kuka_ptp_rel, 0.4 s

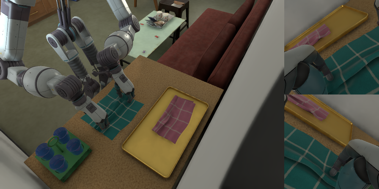R joints -3 31 15 118 28 -69 13, 483 -460 21, -5 1 -100, 99 -16 -5, 22, tips 21 25 153, 23 82 153, 9 54 92. L joints 46 1 -70 97 0 -90 63, 509 -265 22, -7 0 -100, -99 15 7, 24, tips 21 -25 153, 23 -85 154, 9 -54 93. Torso joints 525. Base. Camera 899 -771 811, -31 56 -77, 89 46 -2

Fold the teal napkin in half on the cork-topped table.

R: PTP_REL {A1 3.67, A2 0.65, A3 -1.72, A4 -2.98, A5 0.02, A6 -0.51, A7 -0.18}
R: GRIP(29.3)
R: SET_index({index_x 0.0, index_y 6.6, index_z 0.3})
L: PTP_REL {A1 1.25, A2 -0.91, A3 1.29, A4 -3.23, A5 1.00, A6 1.90, A7 -1.26}
L: GRIP(29.0)
L: SET_index({index_x -1.1, index_y -4.1, index_z -0.5})
